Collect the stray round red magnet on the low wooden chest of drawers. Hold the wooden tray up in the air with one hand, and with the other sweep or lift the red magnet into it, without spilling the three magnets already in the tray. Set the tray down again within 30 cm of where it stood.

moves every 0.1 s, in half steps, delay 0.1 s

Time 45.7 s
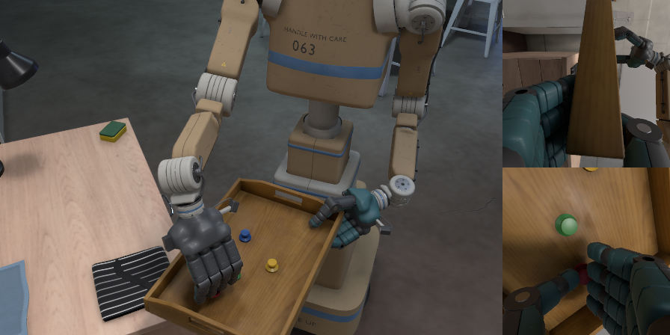C537 R477717431521594473557466425009t500477679i543512683m514512683r486512683l457512683e479651530 L544728487409509460492400495005t500514678i543484684m514484684r486484684l457484684e626693590

hold
R499496506
R499496508
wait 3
R499498504
R499502504
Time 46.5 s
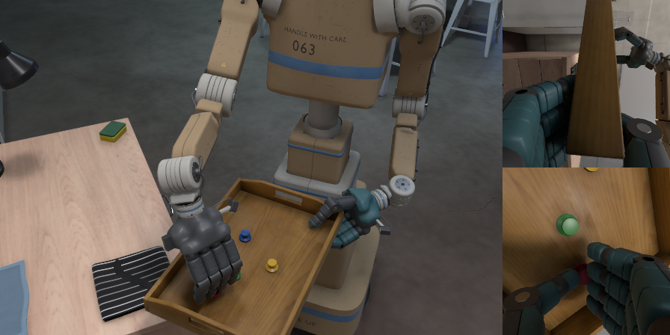C537 R477718431521594473557466425009t500477679i543512683m514512683r486512683l457512683e478652531 L544728487409509460492400495005t500514678i543484684m514484684r486484684l457484684e626693590

R501506504
R501506504
R501506506
R501506506
R501508504
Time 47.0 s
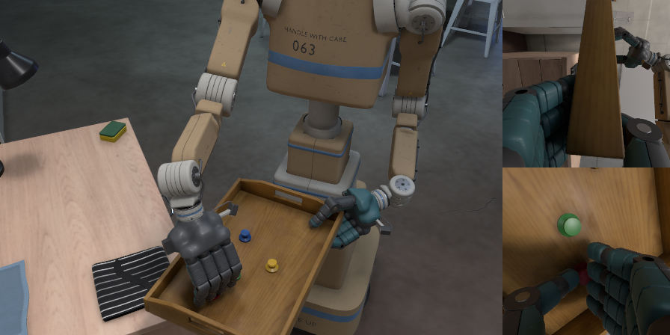C537 R477720431521594473557466425009t500477679i543512683m514512683r486512683l457512683e478651531 L544728487409509460492400495005t500514678i543484684m514484684r486484684l457484684e626693590

R501506504
R501506506
R501508506
R501508506
R501506506
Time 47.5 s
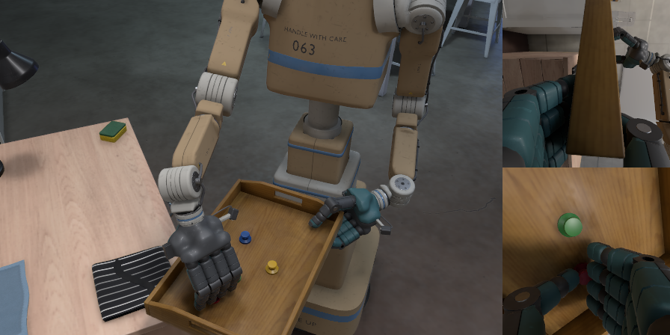C537 R477724431521594473557466425009t500477679i543512683m514512683r486512683l457512683e479650530 L544728487409511460491401494005t500514678i543483684m514483684r486483684l457483684e626693590

R501494506 L500496502500500500500
hold
hold
hold
hold
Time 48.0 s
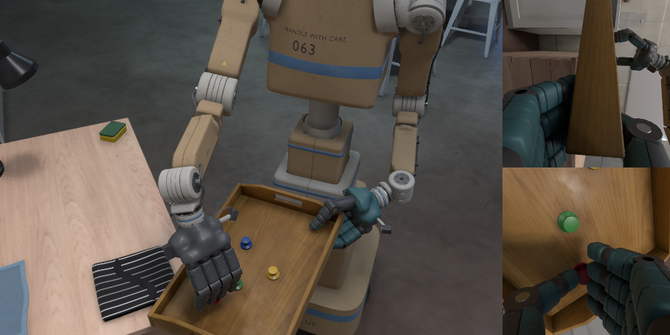C537 R477724431521594473557466425009t500477679i543512683m514512683r486512683l457512683e479650530 L545729487410518460485402490005t500514678i543484684m514483684r486484684l457484684e626693591

hold
R501494506t500511496i500495498l500495498 L493488505487502518500i500515493m500516493r500516493l500516493
R501492506t500505498i500498499m500498499r500498499l500498499 L491484507482502523500
R501492506t500499500i500501500m500501500r500501500l500501500
R501492506t500499500
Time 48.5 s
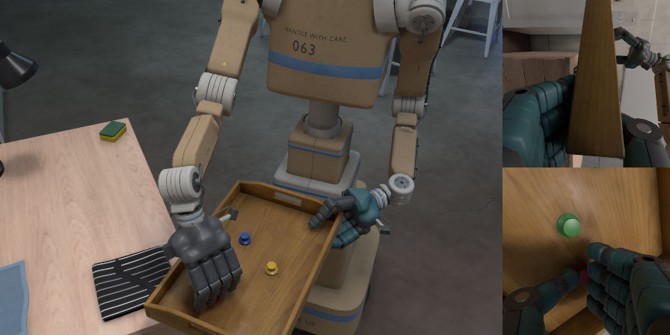C537 R477723431521594473557466425010t500476679i543512683m514512683r486512683l457512683e479650530 L544728487409511460490401494005t500514678i543484684m514484684r486484684l457484684e625693590

R501492506t500499500i500502500m500502500r500502500l500502500
R501492506t500498500i500502500m500502500r500502500l500502500
Rt500496500i500504500m500504500r500504500l500504500
Rt500489500i500514500m500508499r500508499l500514500
Rm500514500r500514500
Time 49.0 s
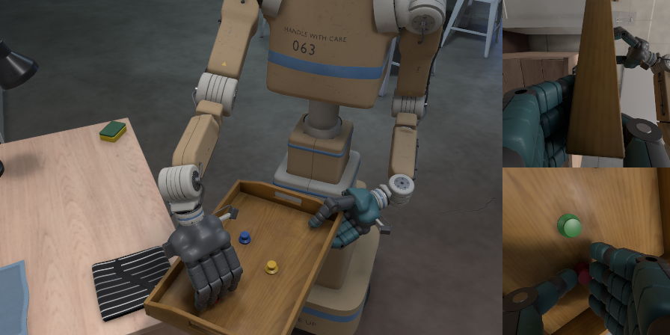C537 R477723431521594473557466425018t500473680i543516684m514516684r486516684l457516684e479651530 L544728487409511460491401494005t500514678i543484684m514484684r486484684l457484684e625693590

Rt500493501m500510500r500510500
hold
R501490506
R501484506
R501474508t500501500
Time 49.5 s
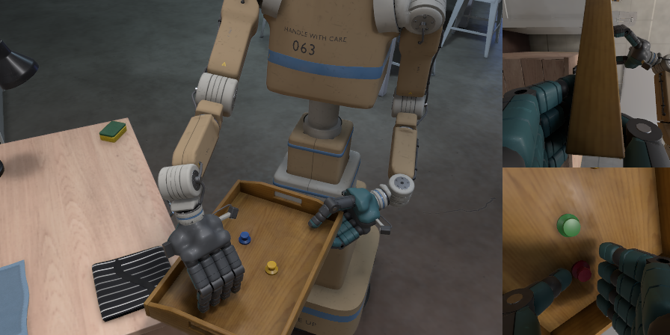C537 R477722431521594473557466425037t500465680i543528684m514528684r486528684l457528684e479651530 L544728487409511460490401494005t500514678i543483684m514483684r486484684l457484684e625693590

R498462510t500502500
R495450515t500503500
R492440525498498502500t500499500i500505500m500505500r500505500l500505500
R485440542495492503500t500493500i500510500m500510500r500510500l500510500
R481444558491484505500t500487500i500515500m500515500r500515500l500515500
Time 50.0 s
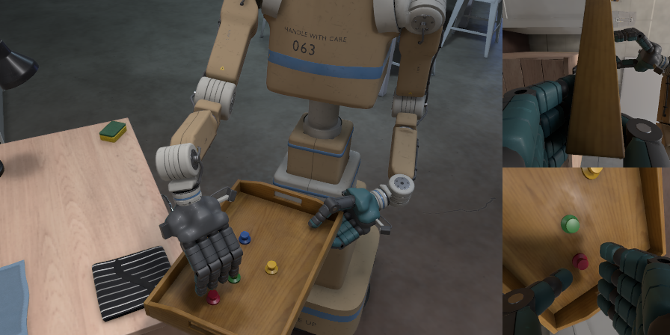C537 R475710435520594472558465427039t500466680i543531684m514531684r486531684l457531684e477656534 L544728487409511460491401494005t500514678i543483684m514483684r486484684l457484684e625693590

R480454576487476506500t500483500i500517500m500517500r500517500l500517500
R479460590480468509500t500481500i500517500m500517500r500517500l500517500
R477468602476460512500
R478476608473456516500
R480480610473456518500
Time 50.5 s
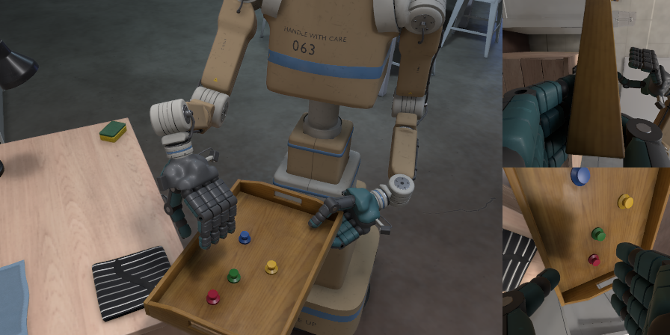C537 R469699457521589460579460453081t500446681i543553684m514553684r486553684l457553684e471674553 L544728487409511460491401494005t500514678i543483684m514483684r486484684l457484684e625693590

R482480609472456520500
R485484605470456520500
R488486601470456522500
R490490600470458523500
R493492596470460525500
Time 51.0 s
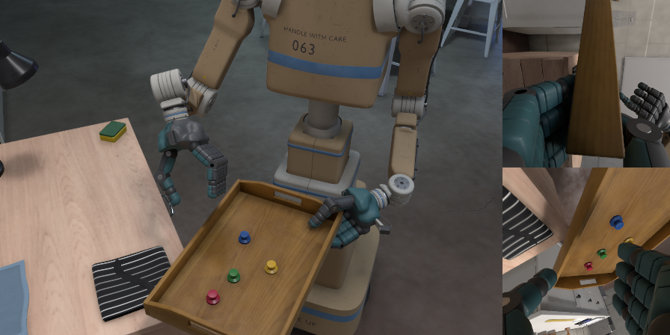C537 R465694486524580444596472500085t500443680i543554684m514554684r486554684l457554684e459685587 L544728487409511460491401494005t500514678i543483684m514483684r486484684l457484684e625693590

R495496590469460527500
R500498585469462529500
R505502582467464529500
R508506578467466531500
R511510573466468533500
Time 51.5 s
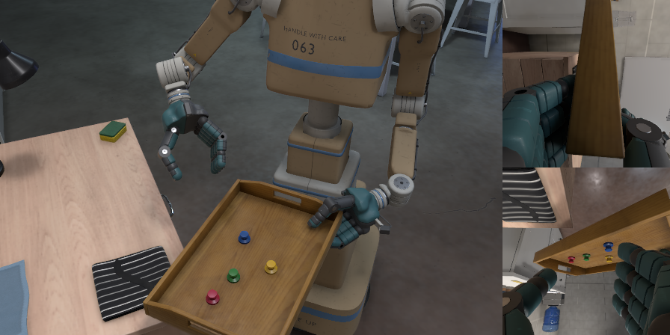C537 R464694509526568431592504539085t500443680i543554684m514554684r486554684l457554684e448678628 L544728488409511460491401494005t500514678i543483684m514483684r486484684l457484684e625693589

R513514569466468535500
R516520563468470535500
R521522558468474535500
R524526553468476537500
R525528549468478537500
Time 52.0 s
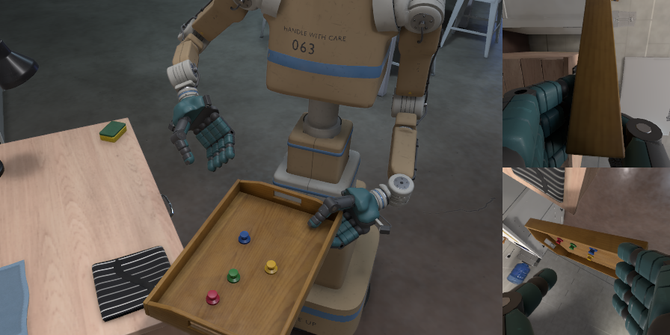C537 R468699527526553419569548554085t500443680i543554684m514554684r486554684l457554684e454665660 L544728487409511460491401494005t500514678i543483684m514483684r486484684l457484684e625693589

R525530545470480538500
R526530539472482536500
R527532535474482536500
R529534533474484536500
R531536533474484536500
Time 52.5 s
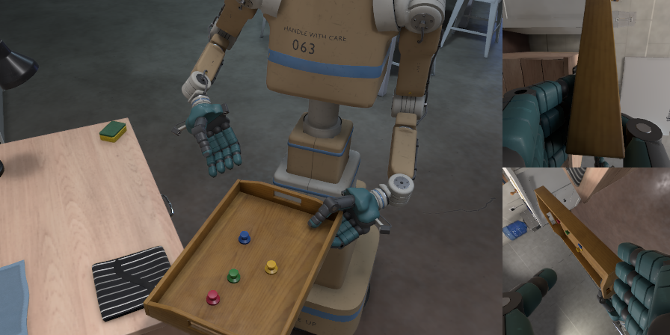C537 R475708538526538411537581546085t500443680i543554684m514554684r486554684l457554684e478667673 L544728487409511460490401494005t500514678i543483684m514483684r486484684l457484684e625693589

R533538532474486538500
R534538530473486540500
R530534525474488536500
R527528523479490531500
R519520517486492522500
